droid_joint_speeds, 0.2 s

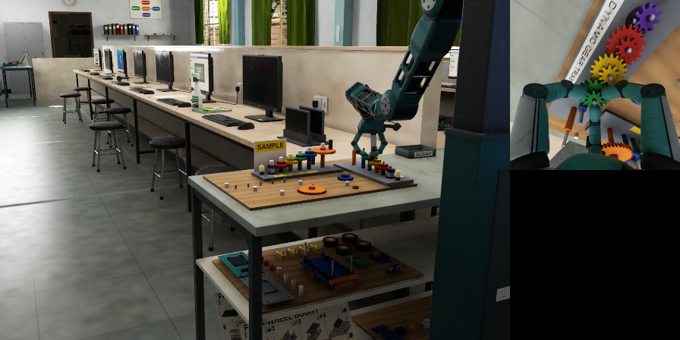R joints 7 28 71 -39 -89 -104, 541 -126 842, 1 -1 -100, -8 100 -1, 24, tips 0 -21 136, 17 10 135, -18 10 136. Torso joints 714. Base. Camera -960 968 1241, 89 -38 -24, -40 -92 0

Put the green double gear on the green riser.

[0.01, 0.00, -0.06, 0.00, 0.05, 0.03, 0.93, 0.000, 0.000, 0.000, 0.000, 0.000, 0.000, 0.000, 0.000, 0.000, 0.000, 0.000, 0.000, 0.00]
